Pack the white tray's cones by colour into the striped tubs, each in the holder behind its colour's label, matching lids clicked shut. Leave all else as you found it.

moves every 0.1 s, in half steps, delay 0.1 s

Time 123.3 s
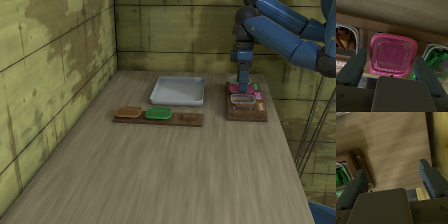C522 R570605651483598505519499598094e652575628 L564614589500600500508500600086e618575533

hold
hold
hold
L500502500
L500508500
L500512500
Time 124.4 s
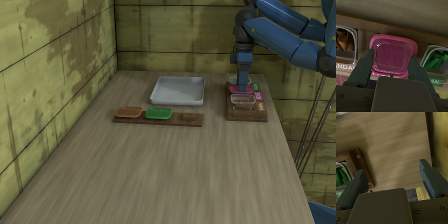C522 R570604651483598505519499598094e652575628 L564615590499600500508500600062e618575533

hold
hold
L500500498
L497474497502500500530
L474456488505500505500
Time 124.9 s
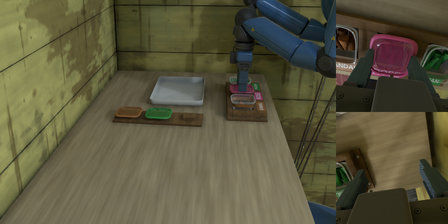C522 R570605651483598504519499598094e652575628 L564614589500600500508500600062e618576533

L450454473506500509500
L431470462504502507500
L416486455500502506500
L410496453
L408502453496502501500
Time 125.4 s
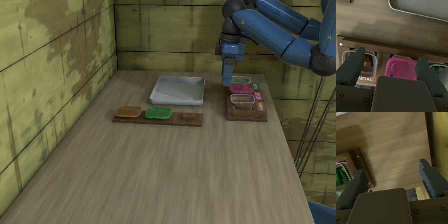C522 R570604651483598505519499598094e652575628 L547606580494600503509497600092e613575535

L408504453
L410506455497502503500
L412508454
L412508452499502504500
L410510453500502506500
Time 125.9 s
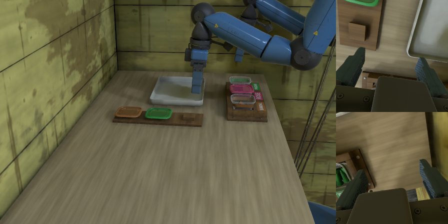C522 R570605651483598504519499598094e652575628 L522608567494600501511500599092e598571537

L410512455500502506500
L410516455500502506500
L415520456501502506500
L432526466
L453528477499500504500
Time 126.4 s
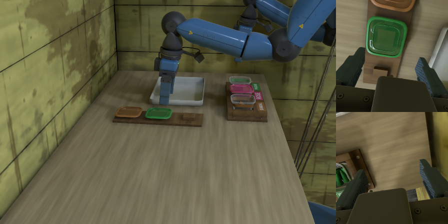C522 R570605651483598504519499598094e652575628 L498613554489599502513499599092e583565535

L477518489
hold
L500500502
L502500501500500500500
hold
